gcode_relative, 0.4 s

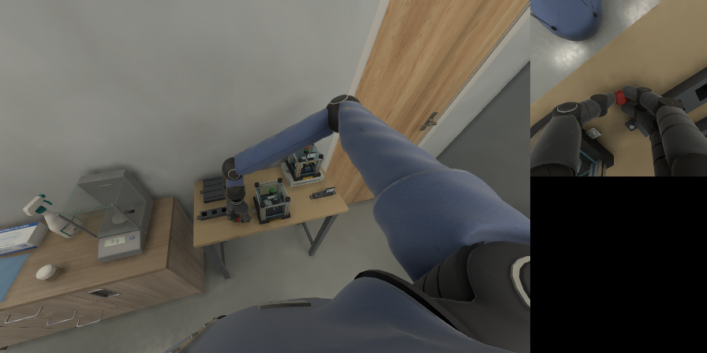R 607 -4 23, 4 5 -100, 63 77 7, 8, tips 0 -15 176, 15 16 178, -15 15 178. Base. Head -14 48. Camera 134 -24 862, 64 -16 -75, -25 -97 0

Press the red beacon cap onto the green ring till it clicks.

G91 G1 X0.6 Y-5.0 Z51.4 A0.0 B0.0 C0.0 S0.0
M100 (thumb) 0.0 -1.2 0.6
M100 (index) 0.0 2.0 1.0
M100 (middle) 0.0 2.2 0.2
